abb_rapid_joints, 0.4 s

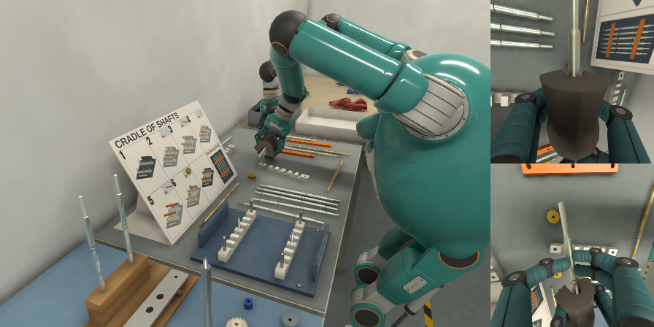R joints 128 49 -115 94 124 -63 -124, 479 -102 124, -14 3 -99, -99 2 14, 3, tips 0 -11 129, 12 7 130, -12 9 130. L joints 133 31 -116 107 -98 53 106, 484 -10 101, 38 1 -93, 93 0 38, 13, tips 0 17 146, 12 -14 147, -12 -13 147. Torso joints 437. Base. Camera 164 975 554, 33 -84 -43, -93 -38 1
T_ROB_R: MoveAbsJ [127.8,48.7,-115.1,94.4,123.6,-63.4,-123.7], vmax, fine, tool0;
T_ROB_R: g_MoveTo 2.5;
T_ROB_R: Set_thumb [0.0,-11.4,128.6];
T_ROB_R: Set_index [11.5,7.3,130.1];
T_ROB_R: Set_middle [-11.5,9.3,130.5];
T_ROB_L: MoveAbsJ [133.0,31.4,-115.6,107.1,-98.1,53.1,106.1], vmax, fine, tool0;
T_ROB_L: g_MoveTo 13.0;
T_ROB_L: Set_thumb [0.0,16.6,145.9];
T_ROB_L: Set_index [11.5,-13.9,146.5];
T_ROB_L: Set_middle [-11.5,-13.1,146.7];
Set_torso [437.4];
Set_base [0.0,0.0,0.0];

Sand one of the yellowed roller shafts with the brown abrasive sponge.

T_ROB_R: MoveAbsJ [123.4,45.8,-112.5,84.4,130.8,-73.0,-130.7], vmax, fine, tool0;
T_ROB_R: g_MoveTo 0.0;
T_ROB_R: Set_thumb [0.0,4.6,116.5];
T_ROB_R: Set_index [11.5,-5.3,122.7];
T_ROB_R: Set_middle [-11.5,-8.2,117.2];
T_ROB_L: MoveAbsJ [133.5,41.9,-122.5,122.4,-121.2,54.8,121.2], vmax, fine, tool0;
T_ROB_L: g_MoveTo 0.0;
T_ROB_L: Set_thumb [0.0,12.7,144.9];
T_ROB_L: Set_index [11.5,-11.7,146.3];
T_ROB_L: Set_middle [-11.5,-11.2,146.1];
